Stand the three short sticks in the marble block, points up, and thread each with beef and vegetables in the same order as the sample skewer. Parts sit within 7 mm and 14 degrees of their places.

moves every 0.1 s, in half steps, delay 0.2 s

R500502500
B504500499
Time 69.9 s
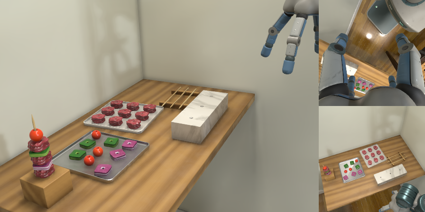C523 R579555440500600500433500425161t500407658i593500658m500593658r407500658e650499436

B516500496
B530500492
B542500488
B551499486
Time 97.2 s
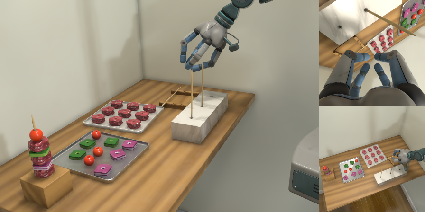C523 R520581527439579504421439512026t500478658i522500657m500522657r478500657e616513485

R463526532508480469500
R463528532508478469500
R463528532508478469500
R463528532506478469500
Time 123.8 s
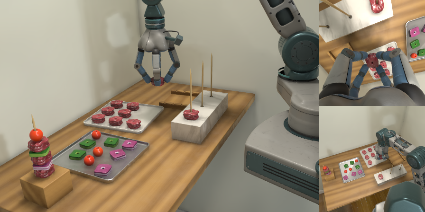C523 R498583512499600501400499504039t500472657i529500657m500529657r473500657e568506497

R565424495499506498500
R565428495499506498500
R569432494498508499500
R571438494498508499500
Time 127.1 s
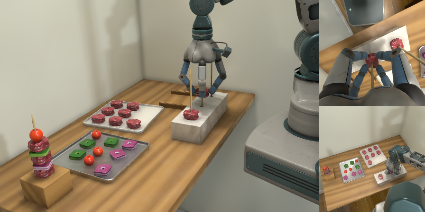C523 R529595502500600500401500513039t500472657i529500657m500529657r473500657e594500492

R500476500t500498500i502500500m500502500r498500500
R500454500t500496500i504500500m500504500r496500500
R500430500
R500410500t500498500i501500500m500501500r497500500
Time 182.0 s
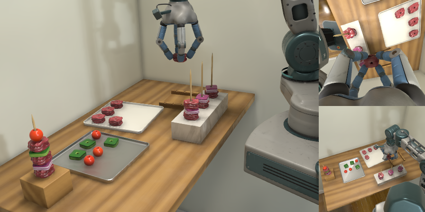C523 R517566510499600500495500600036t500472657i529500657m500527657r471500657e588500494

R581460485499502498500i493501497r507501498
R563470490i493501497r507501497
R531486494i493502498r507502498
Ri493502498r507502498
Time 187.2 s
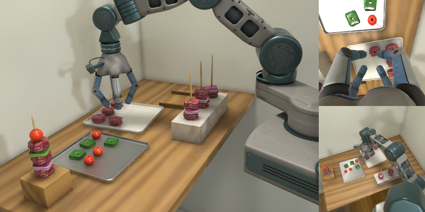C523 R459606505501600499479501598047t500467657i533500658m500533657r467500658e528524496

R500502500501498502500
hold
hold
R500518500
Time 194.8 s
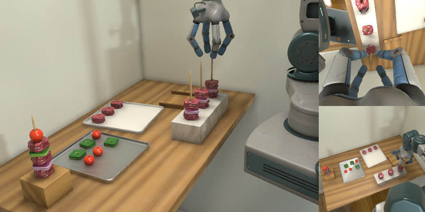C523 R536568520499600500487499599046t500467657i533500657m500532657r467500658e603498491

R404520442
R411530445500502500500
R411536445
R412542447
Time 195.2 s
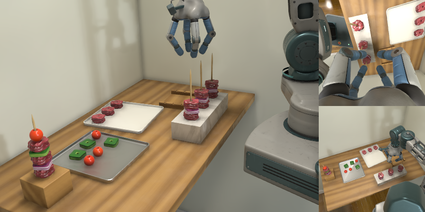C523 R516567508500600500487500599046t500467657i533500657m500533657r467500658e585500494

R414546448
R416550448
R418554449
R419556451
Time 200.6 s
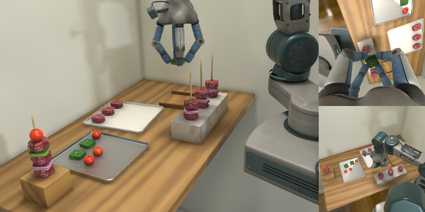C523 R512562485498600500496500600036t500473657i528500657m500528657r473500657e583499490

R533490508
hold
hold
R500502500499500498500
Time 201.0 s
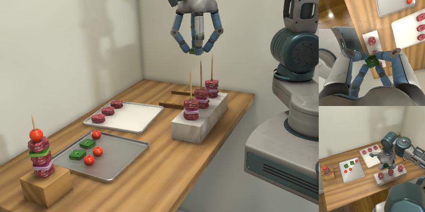C523 R523558487499600500499500600036t500473657i528500657m500528657r473500657e596499492

hold
hold
R488518487
R479532476
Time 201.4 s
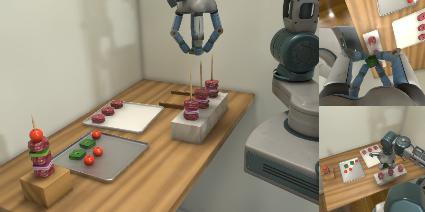C523 R523558487500600500499500600036t500473657i528500657m500528657r473500657e595499492

R477540475
R482540480
R491536488
R497536497
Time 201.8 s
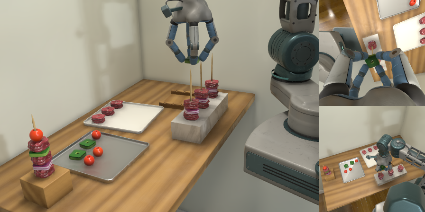C523 R519565482500600500499500600036t500473657i528500657m500528657r473500657e590499491

R500546500
R502562499
R499578498
R500586500
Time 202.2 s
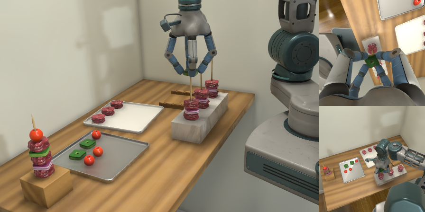C523 R518573482500600500499500600036t500473657i528500657m500528657r473500657e589499491

R500574500
R500554500
R500530500
hold
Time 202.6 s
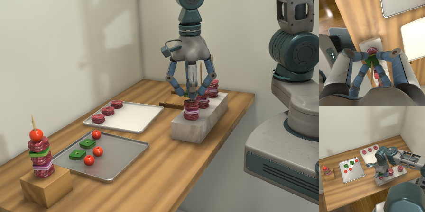C523 R518589481500600500499500600036t500473657i528500657m500528657r473500657e586499490

hold
hold
hold
R500500500t500501500i498500499m500497499r503500499
R500494500t500501500i499500500m500501500r499500500
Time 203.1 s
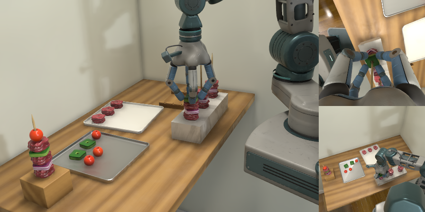C523 R518591481500600500499500600036t500473657i528500657m500528657r473500657e585499490

R500476500t500498500i502500500m500502500r498500500
R500454500t500496500i504500500m500504500r496500500
R500428500t500493500i507500500m500506500r493500500
R496410499t500494500i505500500
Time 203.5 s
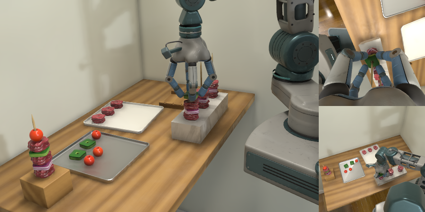C523 R518587481500600500499500600039t500472657i530500657m500530657r471500657e586499490

R483406498
R464418495501496498500
R433456491501494498500
R408496487500494500500
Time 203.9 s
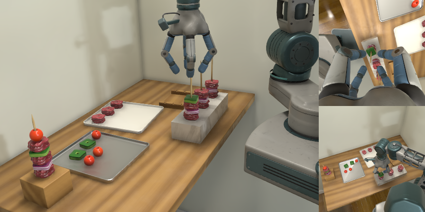C523 R516568481499600500499500600051t500465657i535500657m500535658r465500658e589499491

R398522488500494500500
R399534487500492500500e399522487
R402542489500492500500e404528488
R406550489501492502500e407530485
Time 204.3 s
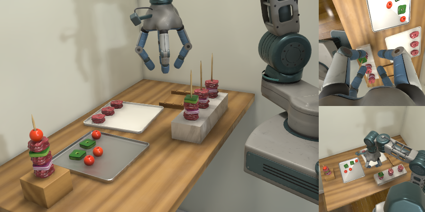C523 R495568478500600500493500600052t500465657i535500657m500535658r465500658e566501488

R406556487501494502500
R410558486501494502500
R412560488501492502500
R414564489501492502500
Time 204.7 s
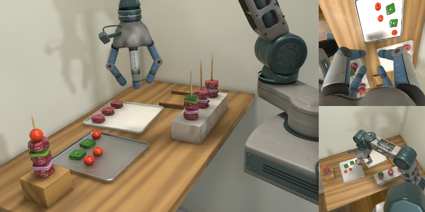C523 R478577476501600500489500599052t500465657i535500657m500535658r465500658e551506485

R414568489501492502500
R417568491501492502500
R417570491501494502500
R419572490501494504500
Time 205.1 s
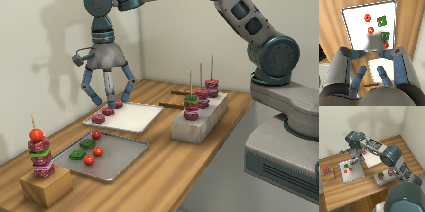C523 R458591474501600500483500598052t500465657i535500657m500536658r465500658e528517481

R429576490501494504500
R446574491501496502500e447554487
R468550496e469536494
R490522501501498502500e491512498
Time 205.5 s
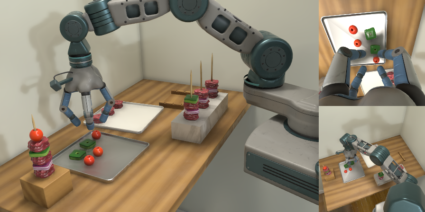C523 R444604472501600500479500598052t500465657i535500657m500536658r465500658e516526478

R500504500e504502501
hold
hold
hold
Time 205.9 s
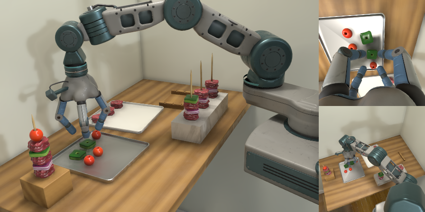C523 R442608472500600500478500598052t500465657i535500657m500536658r465500658e512531477

R498518501
R499534502
R499542502
R500540500
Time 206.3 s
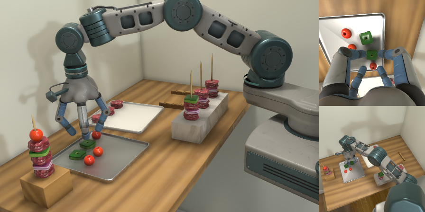C523 R441610472500600500478500598052t500465657i535500657m500536658r465500658e512532477

R500534500
R500528500
R500516500
hold
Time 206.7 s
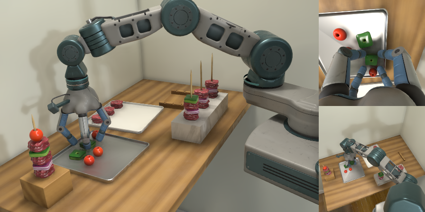C523 R441618472500600500478500598052t500465657i535500657m500536658r465500658e511534477

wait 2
Rt500504500i496500500m500495500r505500500
hold
Rt500504500m500495500r505500500
Rt500505500i496500500m500498500r505500500
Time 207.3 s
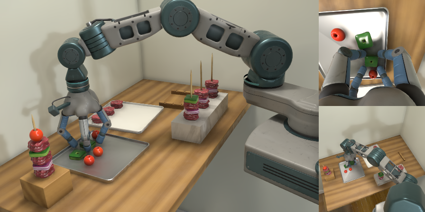C523 R441619472500600500478500598050t500466657i535500657m500535658r466500658e511535477

Rt500502499i497500499m500496498r504500498
Rt500503498i494500498m500493497r507500497
R500488500
R500460500t500503500i495500499m500494499r505500499
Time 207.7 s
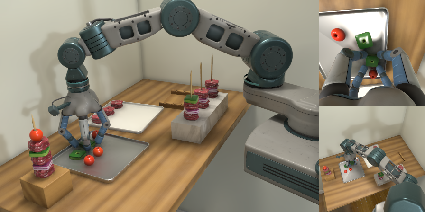C523 R441619472500600500478500598044t500469658i532500657m500532658r469500658e511535477

R509432504t500503500m500497500
R525412510m500498500
R546412519500502500500t500502501i499500502m500500502r500500502
R569426527t500502501i499500502m500499502r501500502
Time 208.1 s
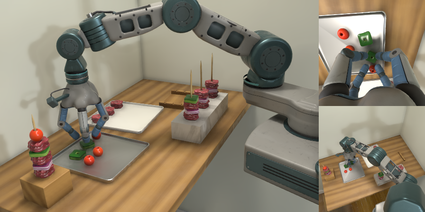C523 R442611472500600500478500598033t500473656i526500656m500525656r476500656e512531477

R564452524499502498500t500503501i498500501m500498501r502500501
R535480514t500504500i496500500m500496500r504500500
Rt500505500i495500500m500495500r505500500
R500504500t500505500i495500500m500496500
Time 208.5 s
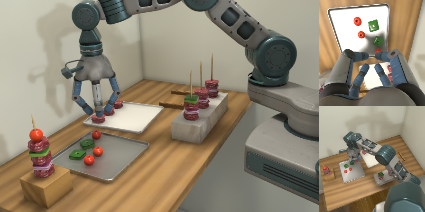C523 R454594477499600500480500598028t500476657i524500657m500523657r477500657e526519482

Rt500505500i495500500m500496500r504500500
Rt500505500i495500500m500495500r505500500
Rt500505500i495500500r505500500
Rt500505500i495500500m500495500r505500500
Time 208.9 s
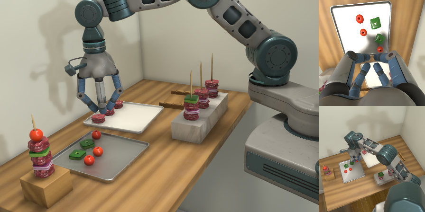C523 R455595477500600500479500598018t500482657i519500657m500519657r482500657e526519482

Rt500505500i495500500m500495500r505500500
Rt500505500i495500500m500495500r505500500
Rt500505500i495500500m500495500r505500500
Rt500502500i499500500m500499500r501500500
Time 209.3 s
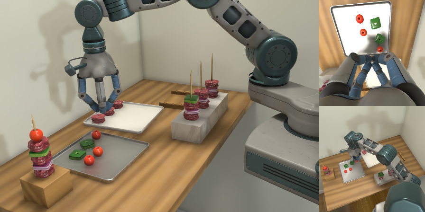C523 R454595477500600500479500598007t500488658i513500657m500513657r487500658e526519482

R493510496500498500500t500484500i513500499m500513499r486500499
R481520492500496500500t500481499i519500499m500519499r481500499
R475528490500494500500t500484499
R475530490500494500500t500492499
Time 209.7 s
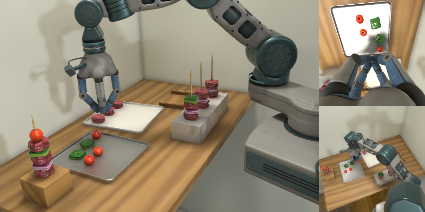C523 R453596476500600500479500598018t500481659i518500658m500518658r482500658e524521481

R475528492500494500500
R475528490500492500500i501500500
R475530490501492502500
R475528490501494502500
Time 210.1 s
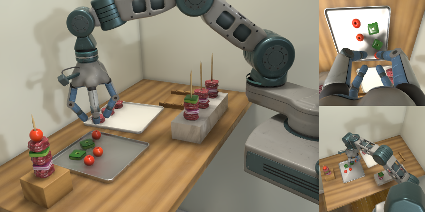C523 R448601475500600500474500597043t500469657i531500658m500531658r469500658e518525479

R475526490500494500500
R475528490500494500500
R482520494
hold
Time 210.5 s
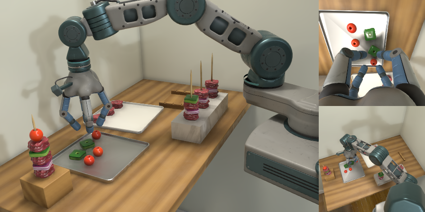C523 R442607472501600500469500595043t500469657i531500658m500531658r469500658e512530477

R500502500
hold
hold
R500516500500510500500t500499500i501500500m500501500r499500500
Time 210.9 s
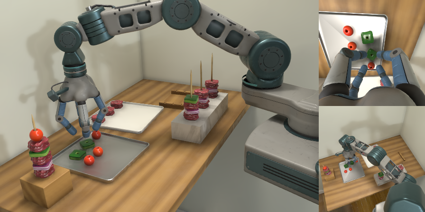C523 R441609472500600500468500595043t500469657i531500658m500531658r469500658e512531477

R500530500500520500500
R502538499500520500500
R502538499500514500500
R502536501500508500500
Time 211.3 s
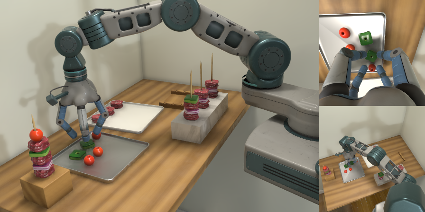C523 R441613472500600500479500598045t500468657i532500658m500532658r468500658e511532477

R500530500
R500516500
hold
hold
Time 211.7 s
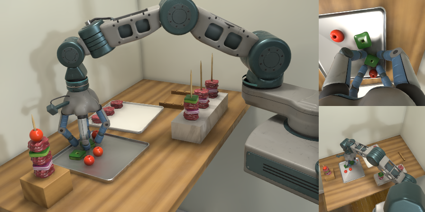C523 R441619472500600500482500598045t500468657i532500658m500532658r468500658e510534477

Rt500505500i494500500m500495500r506500500
hold
Rt500505500i494500500m500495500r506500500
Rt500501500i498500499m500499500r502500499
Rt500503498i494500497m500495497r507500497
